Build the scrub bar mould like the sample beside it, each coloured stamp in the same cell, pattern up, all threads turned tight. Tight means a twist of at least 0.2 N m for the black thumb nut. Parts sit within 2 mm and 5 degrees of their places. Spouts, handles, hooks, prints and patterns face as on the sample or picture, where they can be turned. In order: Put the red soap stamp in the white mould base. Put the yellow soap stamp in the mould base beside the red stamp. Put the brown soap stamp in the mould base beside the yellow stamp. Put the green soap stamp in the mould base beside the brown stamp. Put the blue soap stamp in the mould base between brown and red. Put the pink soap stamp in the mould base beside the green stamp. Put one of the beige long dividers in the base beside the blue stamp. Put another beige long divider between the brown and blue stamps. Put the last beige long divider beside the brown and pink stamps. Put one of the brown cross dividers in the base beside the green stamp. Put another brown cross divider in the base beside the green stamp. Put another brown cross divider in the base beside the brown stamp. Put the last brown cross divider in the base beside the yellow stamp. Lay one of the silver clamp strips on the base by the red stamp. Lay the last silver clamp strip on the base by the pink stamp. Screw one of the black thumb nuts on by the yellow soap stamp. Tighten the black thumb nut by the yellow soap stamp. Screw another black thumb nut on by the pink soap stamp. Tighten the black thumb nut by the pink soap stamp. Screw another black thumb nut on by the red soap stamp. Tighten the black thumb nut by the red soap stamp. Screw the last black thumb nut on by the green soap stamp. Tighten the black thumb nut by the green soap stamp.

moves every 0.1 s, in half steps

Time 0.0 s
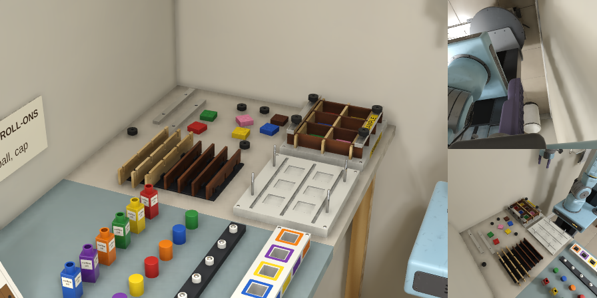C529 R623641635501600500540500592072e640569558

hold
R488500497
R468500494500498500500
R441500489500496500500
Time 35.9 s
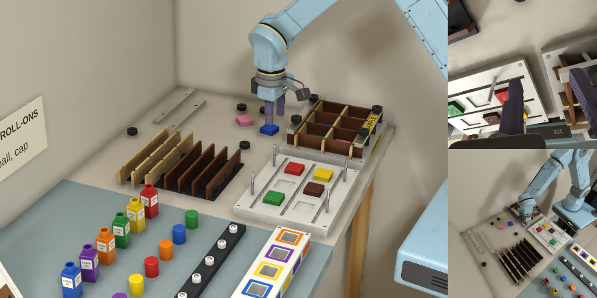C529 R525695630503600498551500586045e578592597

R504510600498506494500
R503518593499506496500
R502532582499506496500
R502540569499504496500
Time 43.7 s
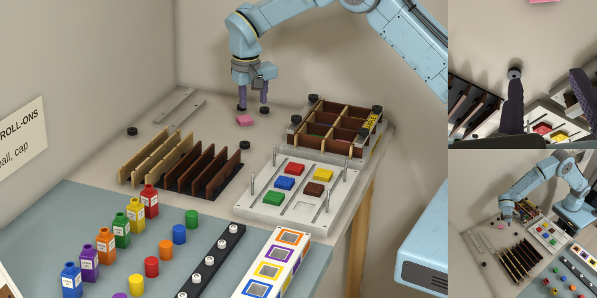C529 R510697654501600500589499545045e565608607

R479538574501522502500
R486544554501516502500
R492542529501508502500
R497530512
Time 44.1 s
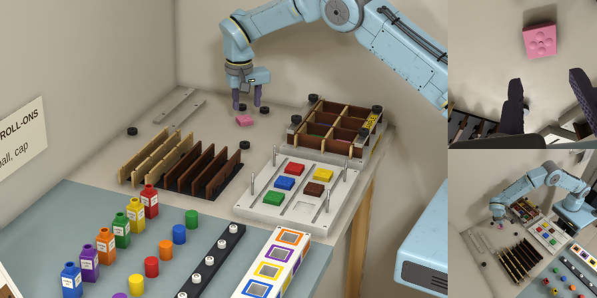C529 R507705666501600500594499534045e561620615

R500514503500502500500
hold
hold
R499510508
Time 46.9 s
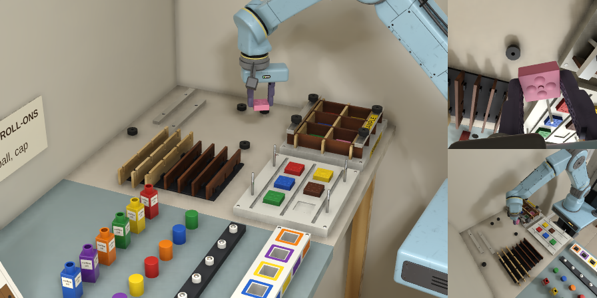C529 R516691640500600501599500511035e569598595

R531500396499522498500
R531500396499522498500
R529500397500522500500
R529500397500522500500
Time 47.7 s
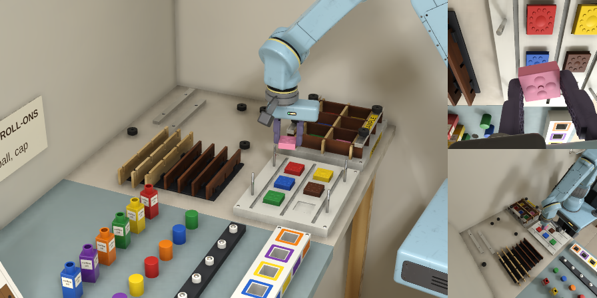C529 R529691595500600501598500478035e581583568

R527512406499520498500
R524522416499516498500
R523534422500516500500
R518546438500514500500
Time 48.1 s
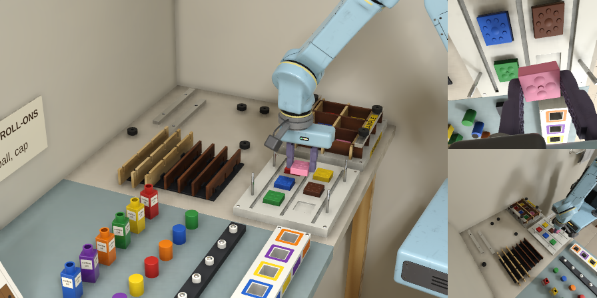C529 R534696576501600501594500465035e583582558

R513554455500510500500
R508550474
R504540489500502500500
R502520499
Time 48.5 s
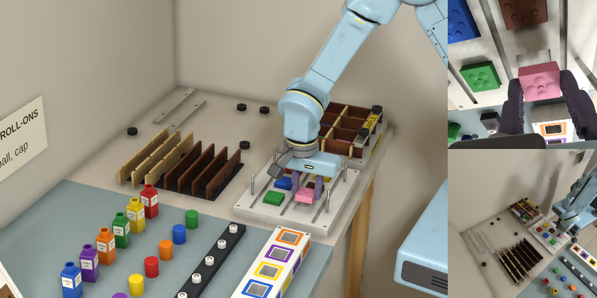C529 R536707570501600501592500460035e577586554

R500506500
hold
hold
R498512501
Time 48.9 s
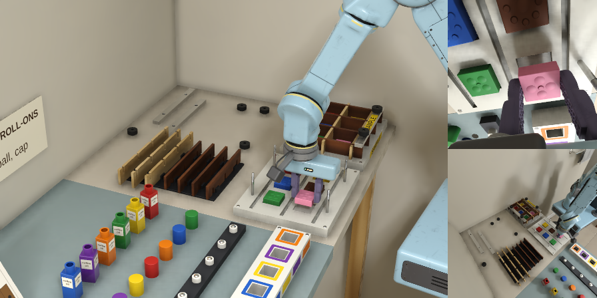C529 R536707570501600501592500460035e576587555

R497524502
R497526502
R500516500
R502508499
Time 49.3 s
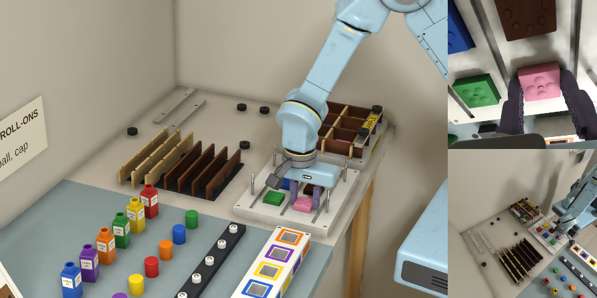C529 R536712570501600501592500460035e572589555

R500502500
hold
hold
R500502500500500500510
hold
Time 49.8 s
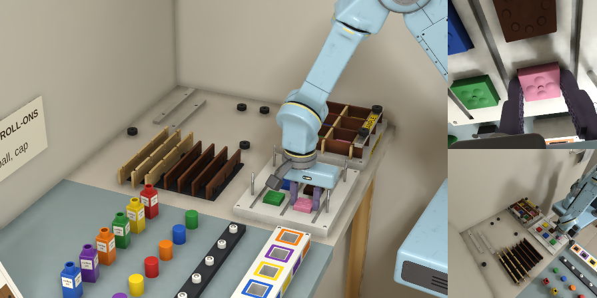C529 R536712570501600501592500460035e572589556

hold
hold
R498490501
R494472502
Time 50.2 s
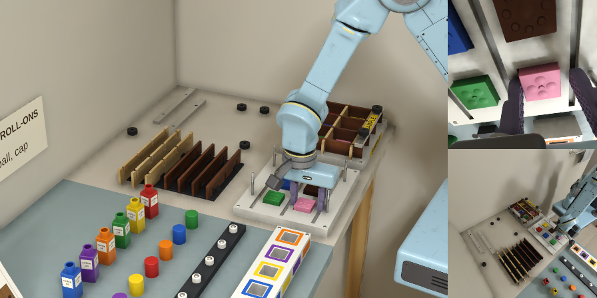C529 R535712570501600501592500460045e572589556

R485452507
R469436516
R449438529
R426452539
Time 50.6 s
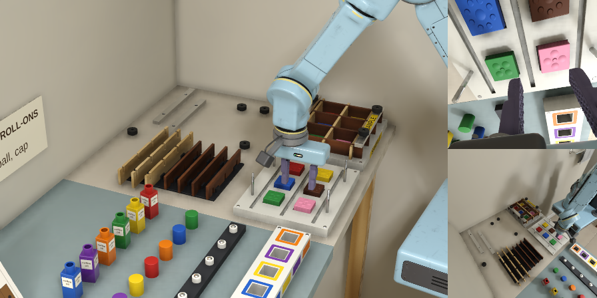C529 R529699573501600501592500460045e578585555

R413472547
R406486552
R408494551500500500473
R408498551
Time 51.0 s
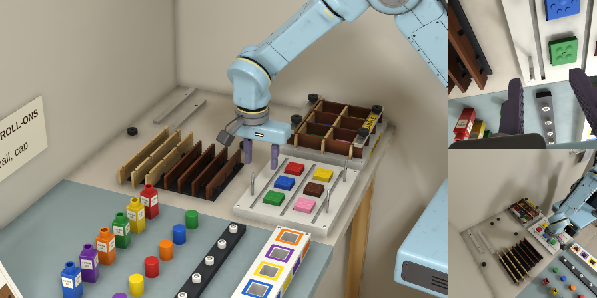C529 R510695584501600501592499460043e568592560

R406500552
R408500551
R408502551
R411502551500500503500
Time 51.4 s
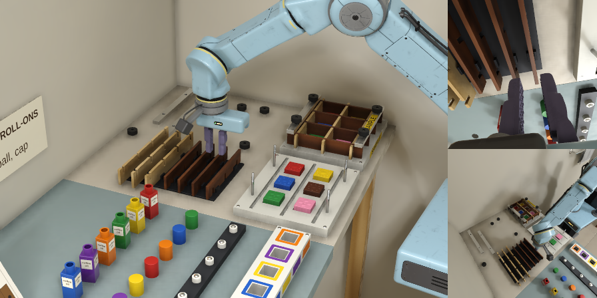C529 R489695596502600501592499460018e555605567

R414506549
R419508545
R423516541
R431522538
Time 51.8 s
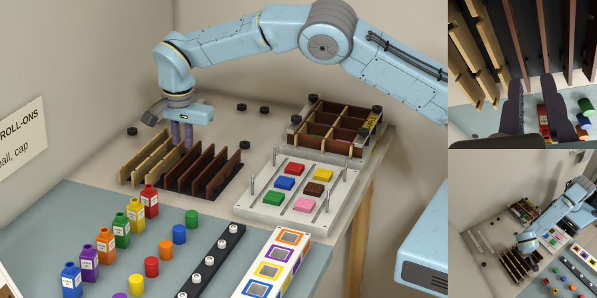C529 R472697606501600500592499460018e544623576

R445528530
R466532518
R485526509
R494510502
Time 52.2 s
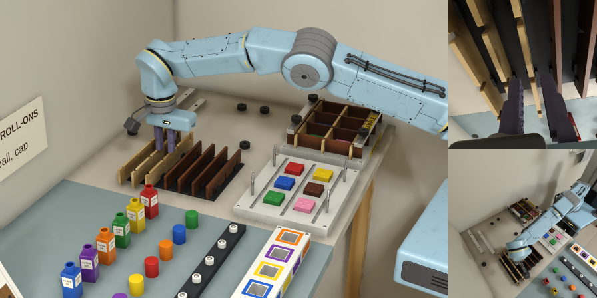C529 R464703610501600500592499460018e539638582

hold
R500500500
hold
R505502506
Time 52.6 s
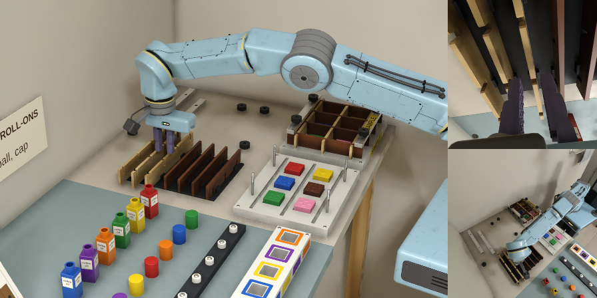C529 R464704610500600501592500460018e539638582

R513506517
R518514524
R515524516
R509530508502500499500
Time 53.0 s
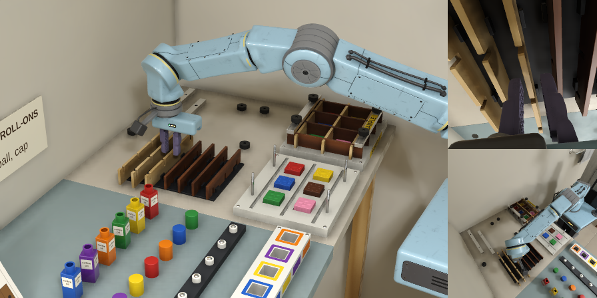C529 R467707614500600501592500460018e540636583

R506528501
R503520498
R502510499
hold
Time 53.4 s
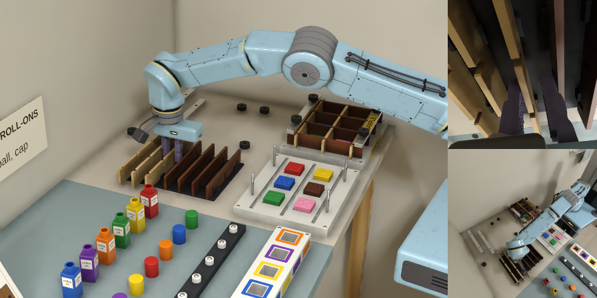C529 R467711614501600501592500460018e539637583

hold
R500498500500500500482
hold
hold
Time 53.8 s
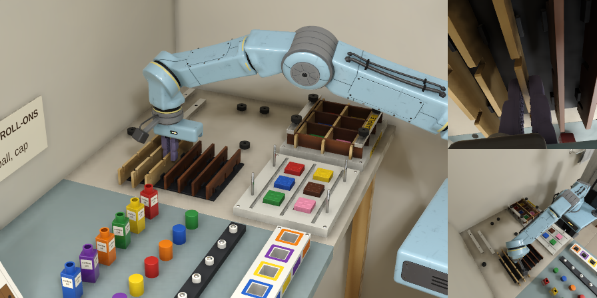C529 R467711614501600501592500460005e539637583

hold
hold
hold
R500492500
R500472500
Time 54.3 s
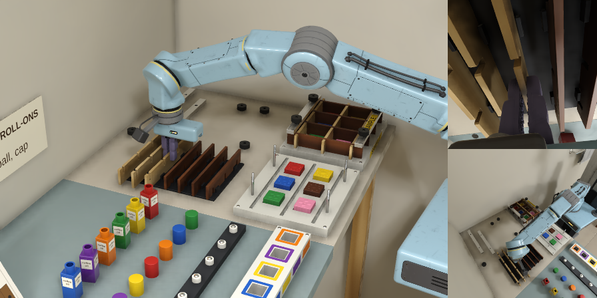C529 R467710614501600501592500460005e539637583

R502446499
R506418495
R517404492
R535402486
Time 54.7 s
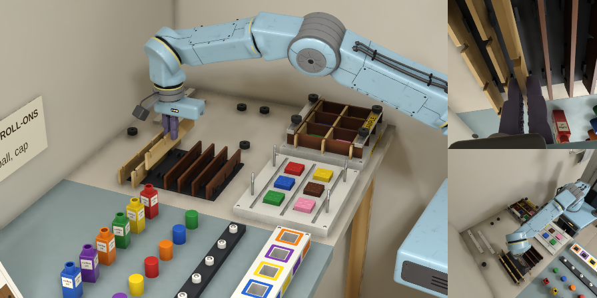C529 R469694613501600501592500460005e543628581

R554414479
R571430471498500501500
R584450465
R598468463499500498500
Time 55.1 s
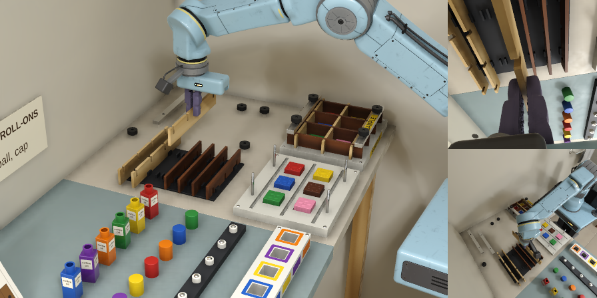C529 R484679607499600501592501460005e555606574

R602484462
R602494462499500498500
R602500462
R601504460
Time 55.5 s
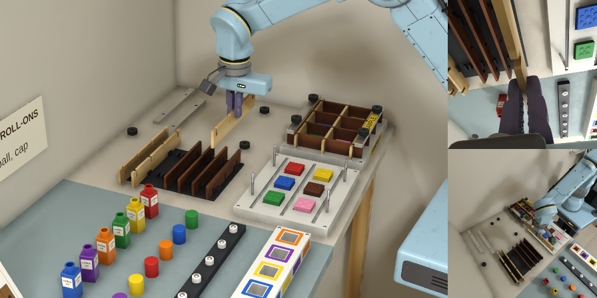C529 R506677599500600500592500460005e572589567

R592514465497500500500
R571536474
R546556485
R521566491
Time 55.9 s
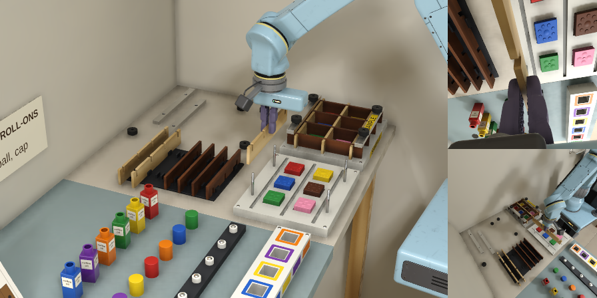C529 R522684593500600499592500460005e580583565

R506566498
R500566500
R501562502
R500550503
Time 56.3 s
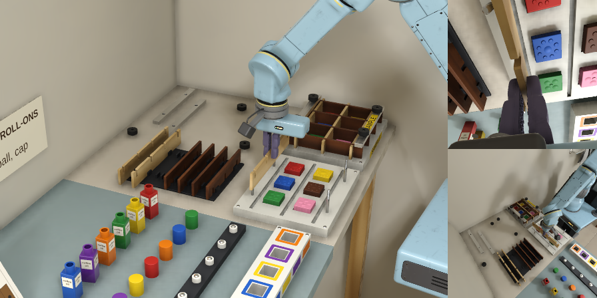C529 R522698593500600499592499460005e573589566

R500534500
hold
hold
hold
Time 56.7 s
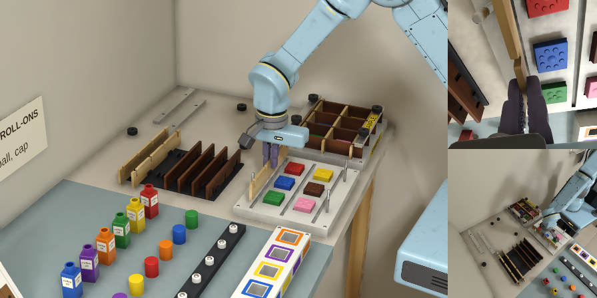C529 R523703593500600499592499460005e570590567

R500500500
R500502500
R500508500502500499500
R501514502
R500516500503500500500
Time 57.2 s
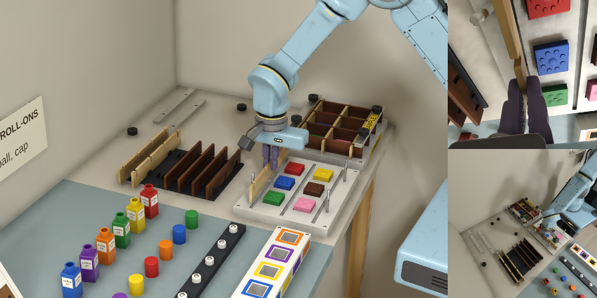C529 R523704593501600499592499461005e569591567

R501514502
R500512500
R501508502
R501504502
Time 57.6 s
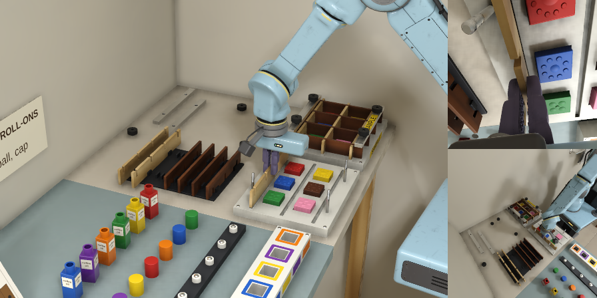C529 R523707593500600500592500460005e568593567

R502502503
R500504503502500499500
R500506503503500498500
R501506502
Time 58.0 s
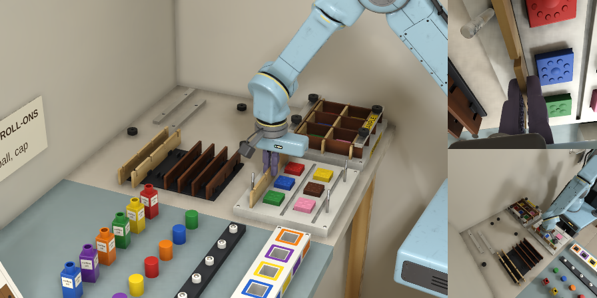C529 R523708593501600501592500460005e567593566

R501506502503500500500
hold
R500502500502500499500
hold
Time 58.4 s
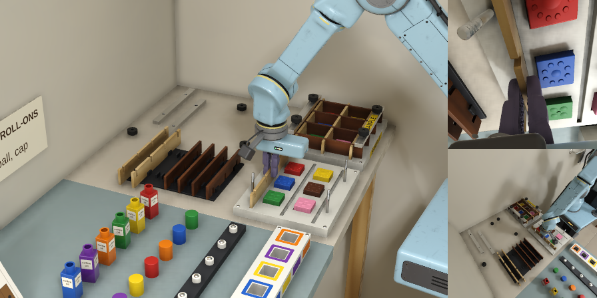C529 R523708593501600502592500460005e566594566

hold
R500502500502500499512
hold
hold
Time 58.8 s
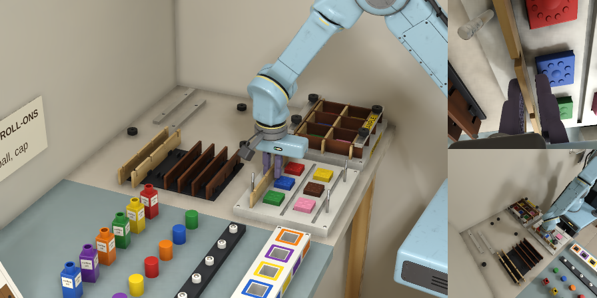C529 R523708593502600503592500460017e566594565

R500500500500500500500
R498492501
R494472502
R486460505500492500500
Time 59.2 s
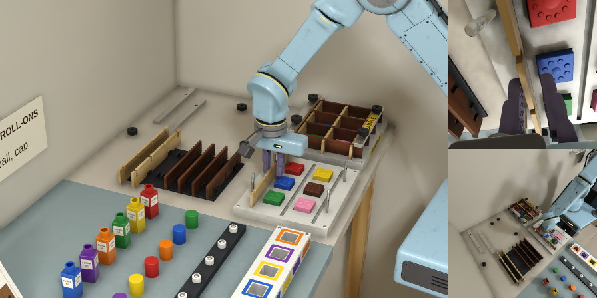C529 R522706594502600503592500460018e567593565

R479460509500474500500
R473470514500456500500
R464480515499442498500
R457492520499434498500
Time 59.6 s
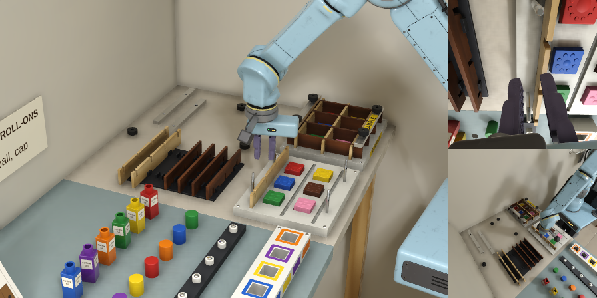C529 R516699596501600502599499490018e569592569

R456498521499434498500
R457498520500432500500
R456498518500432500500
R459498519499432498500
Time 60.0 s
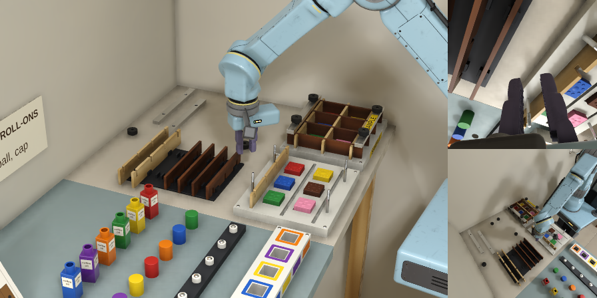C529 R507698601501600502592498539018e565596576

R457500520499432498500
R457500520498432501500
R457500520498432501500
R457500520500432500500
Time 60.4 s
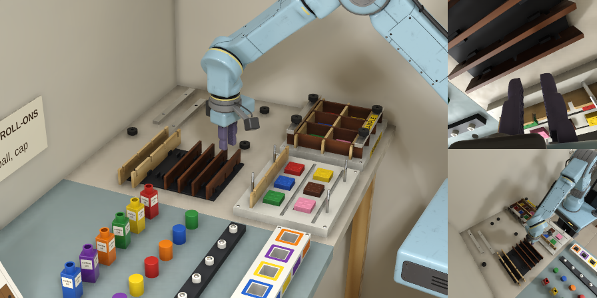C529 R498698605501600502560498580018e562601584

R457500520500432500500
R457500520500432500500
R456500521500432500500
R456500518500432500500
